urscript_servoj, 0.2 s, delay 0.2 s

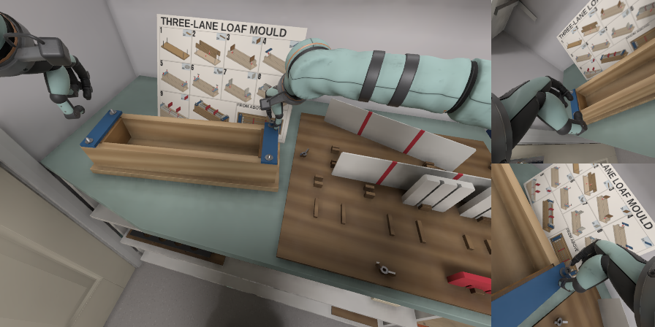R joints 98 49 -80 93 86 -73 78, 604 -67 117, 1 0 -100, 96 27 1, 19, tips 13 17 105, 13 61 105, 6 36 60. L joints 103 90 -65 126 113 -102 102, 468 261 253, 1 0 -100, -99 -17 -1, 16, tips 14 -19 90, 14 -59 91, 6 -36 62. Torso joints 210. Base. Head 0 40. Camera 164 1 468, 65 0 -76, 0 -100 0
servoj([1.7146, 0.8608, -1.3882, 1.6270, 1.5049, -1.2664, 1.3561]) # right
rq_move(196) # right
set_thumb([0.013, 0.017, 0.105]) # right
set_index([0.013, 0.061, 0.105]) # right
set_middle([0.006, 0.036, 0.060]) # right
servoj([1.7906, 1.5794, -1.1315, 2.1937, 1.9798, -1.7825, 1.7828]) # left
rq_move(206) # left
set_thumb([0.014, -0.019, 0.090]) # left
set_index([0.014, -0.059, 0.091]) # left
set_middle([0.006, -0.036, 0.062]) # left
set_torso([0.210])
set_base([0.000, 0.000, 0.0000])
set_head([0.0000, 0.6991])

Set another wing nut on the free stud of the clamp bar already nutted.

servoj([1.7664, 0.9442, -1.3776, 1.7094, 1.5784, -1.3370, 1.4149]) # right
rq_move(197) # right
set_middle([0.006, 0.037, 0.061]) # right
servoj([1.7919, 1.5794, -1.1315, 2.1953, 1.9809, -1.7840, 1.7851]) # left
rq_move(205) # left
set_base([0.000, 0.000, 0.0005])
set_head([-0.0015, 0.6986])
